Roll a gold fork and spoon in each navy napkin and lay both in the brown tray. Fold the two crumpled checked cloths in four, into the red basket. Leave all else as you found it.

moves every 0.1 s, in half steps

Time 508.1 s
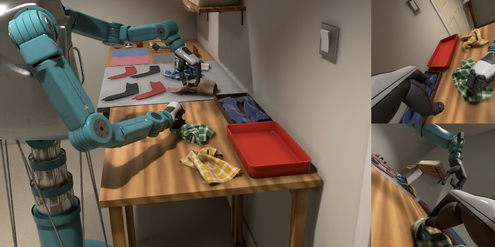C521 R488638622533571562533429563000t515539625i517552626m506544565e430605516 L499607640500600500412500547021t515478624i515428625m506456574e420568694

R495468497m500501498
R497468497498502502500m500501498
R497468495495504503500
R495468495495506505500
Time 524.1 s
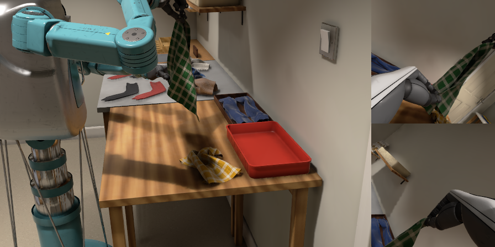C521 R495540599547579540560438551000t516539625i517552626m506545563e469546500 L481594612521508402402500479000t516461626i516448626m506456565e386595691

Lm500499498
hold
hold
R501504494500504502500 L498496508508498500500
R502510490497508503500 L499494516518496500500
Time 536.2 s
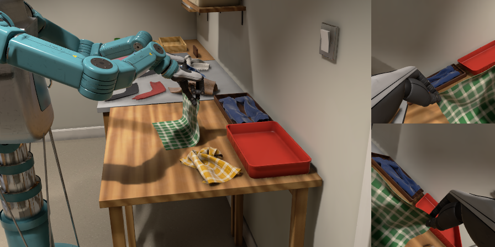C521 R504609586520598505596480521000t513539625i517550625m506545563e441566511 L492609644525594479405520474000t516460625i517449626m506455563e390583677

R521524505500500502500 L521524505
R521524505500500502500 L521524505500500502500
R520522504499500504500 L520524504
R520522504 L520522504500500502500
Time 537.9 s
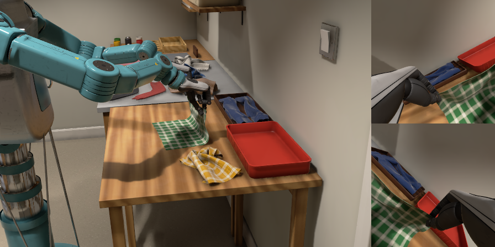C521 R509617587523597505595476520000t513539625i517550625m506545563e440568515 L495617644528594480406522474000t516460625i517449626m506455563e392584674

R477510495504500482500 L471508494503496488500
R477512493503500484500 L471510494503496486500
R475510494503500486500 L471510492503496486500
R473510494503500488500 L471510494503496486500
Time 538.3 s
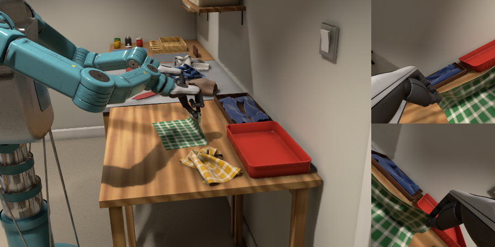C521 R504619586534594508592465519000t513539625i517550625m506545563e437573510 L489619643537591483410532471000t516460625i517449626m506455563e384590675

R472510496503500488500 L471510494503496488500
R473512494503500486500 L471510494503496488500
R473512494503500486500 L471510494503498486500
R473512494503500488500 L471512494503498486500
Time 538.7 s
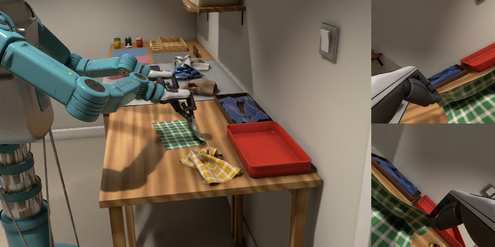C521 R498621584543590510588456518000t513539625i517550625m506545563e434578506 L483621642546587486414541470000t516460625i517449625m506455563e376596675

R473512494503500488500e488514487 L471512494503496488500
R475514494503500488500 L473514492503496488500
R477516495503500488500 L475516492503496488500
R477516495503500488500 L475518494503496488500e464518488
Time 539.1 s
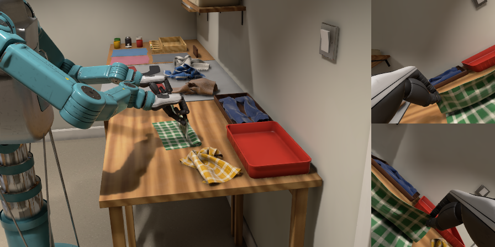C521 R493624583551585511584448517000t513539625i517550625m506545563e430582503 L478624641554583489419549469000t515460625i517449625m506455563e367601672

R477516495503500488500 L475518494503496488500
R475518494503500488500 L475518494503498488500
R475518494503500488500 L475518494503498488500
R479518495503500488500 L475520494503496488500
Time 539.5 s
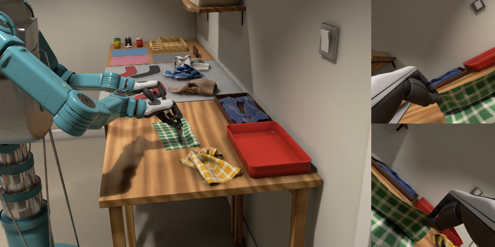C521 R488628582558580513579440516000t513539625i517550625m506545563e426586502 L472628640562578492424556468000t515460625i517449625m506455563e359605669

R479520495502500490500 L477520495503496488500
R479522495502500490500 L479522495503496488500
R480522496500500490500 L479522495502496490500
R480522496500500490500 L479524495502498490500
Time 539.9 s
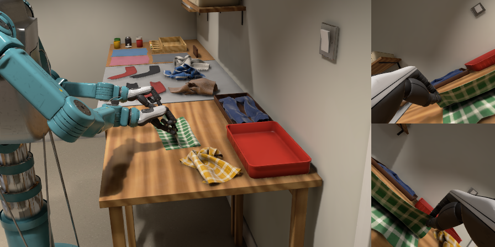C521 R484632581564576514574435516000t513539625i517550625m506545563e423590501 L468632639568573495430563467000t515460625i517449625m506455563e351609662

R482520496502500490500 L482522496502498490500
R488512497 L488514497501498494500
hold
hold
hold
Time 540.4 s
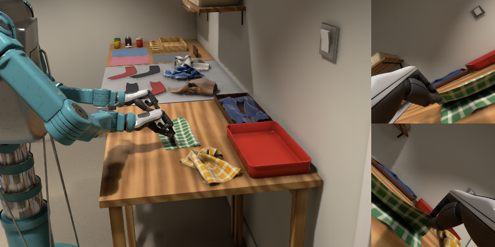C521 R482634581566573514572432515000t513539625i517550625m506545563e420592501 L466635638570571496432566467000t515460625i517449625m506455563e347610658

hold
hold
R496508501500500498500 L496506499500500498500e497500497
R490514500501500496500 L490514498501500496500e490502492
R486518497501500496500 L487518495501500496500
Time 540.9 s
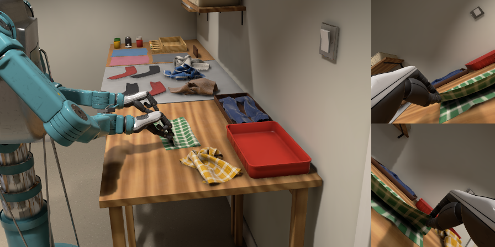C521 R481636581568572515570431515000t513539625i517550625m506545563e420593502 L464636638572570496433567467000t515460625i517449625m506455563e346611657

R486518497501500496500e495506503 L487516495501498496500
R486518497501500496500 L488516497501498496500
R488516497501500496500 L488516497501500496500
R486516497501500496500 L488516497501500496500
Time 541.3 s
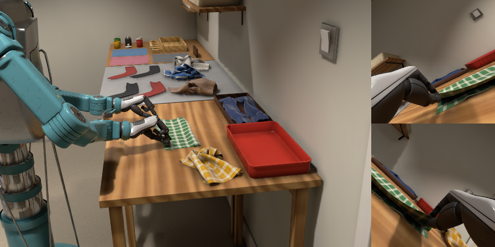C521 R478640580570570515568429515000t513539625i517550625m506545563e418594502 L462640637574568497435569467000t515460625i517449625m506455563e343611654

R488514497 L488516497
R492510498 L492510498500500498500
hold
hold
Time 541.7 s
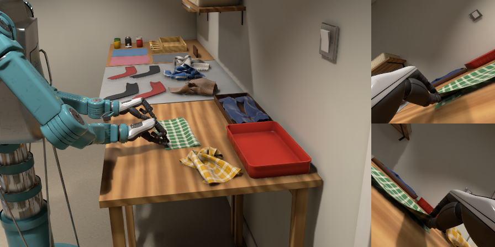C521 R476641580570569515568428515000t513539625i517550625m506545563e417595503 L461641637574567497436570467000t515460625i517449625m506455563e342612653

hold
R502498500t503513496i501492497m500500501 L500498500t501488496i502510496
R502496500t503504498i500501499m500499505 L502496502t500497498i500501499m500501504
R502496500t502494499i498512501m500499509 L502494502t500507499i499490500m500502508
R502496500t502491499i498514500m500501508 L502494502t499510499i498487500m500501507
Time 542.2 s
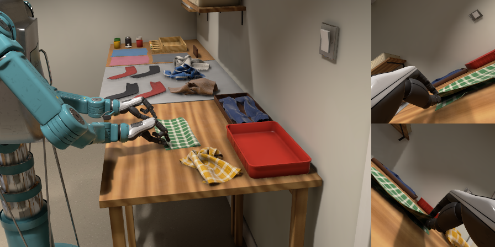C521 R477641580570569515568428515000t514537624i516555625m506544569e417595503 L461641637574567497436570467000t515463624i516445625m506457568e342612653

R502496500t502489499i498514500m500500503 L502496500t500511499i498486499
R502496498t501493500i499507500m500500502 L502496500t500507500i499492500m500500502
Rt501497500m500500502 Lt500502500i500497500m500500502
R500498500m500500502 Lm500500502
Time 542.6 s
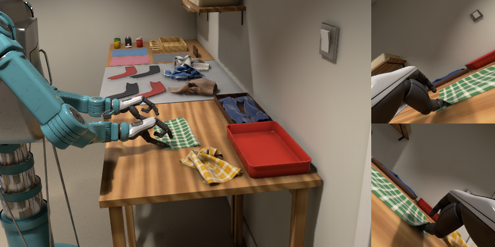C521 R477640580570569515568428515011t515529624i515565625m506544572e417595502 L461640637574567497436570467010t515471624i515435625m506457572e342612653

Rt500501500i500499500m500500502 Li500501500m500500502
Ri500499500 Lm500500502
Rm500499501
hold
R498500500 L498500500
R492500498 L492500498
R484500497 L484500497
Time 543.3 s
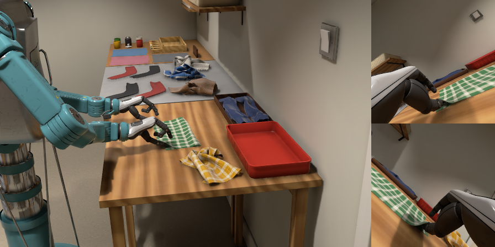C521 R476640580570569515568428515009t515529624i515564625m506543574e417595502 L460640637574567497436570467009t515471624i515436625m506457574e341611653

R479500495 L480500496
R479500495 L479498495
R480496496 L480496498
R482494496 L482494496
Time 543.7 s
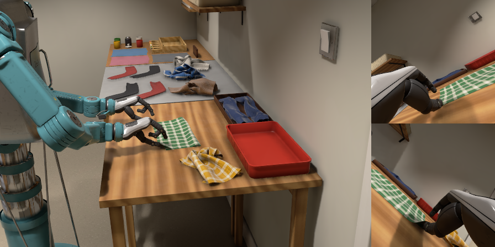C521 R472639579570569515568428515009t515529624i515564625m506543574e415596500 L456640636574567497436570467009t515471624i515436625m506457574e337611653

R482492496 L482492496
R482492496e501498496 L480492496
R482492496 L482492496
R482492496 L482492496
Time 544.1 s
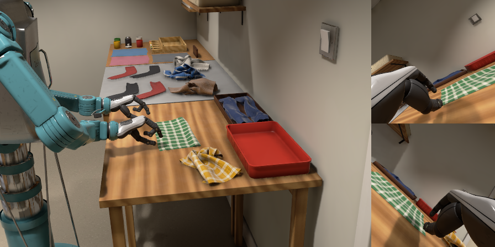C521 R468638578570569515568428515009t515529624i515564625m506543574e415595499 L452638635574567497436570467009t515471624i515436625m506457574e333611653

R482492496 L482492496
R484492497 L484492497
R490496498 L490496498
L496498499
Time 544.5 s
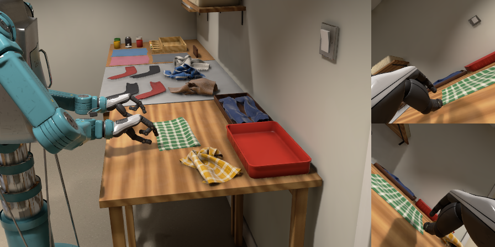C521 R465636577570569515568428515009t515529624i515564625m506543574e414596497 L449636635574567497436570467009t515471624i515436625m506457574e330610654

R500500500
hold
R500498502t500497500i500503500 L500500502t500504500i500496500
R494490509496488507500t500491500i500509500 L493494511501504504500t500510500i500491500
R488480516493476513500t500486500i500514500 L490488518503510507500t500511500i500490500
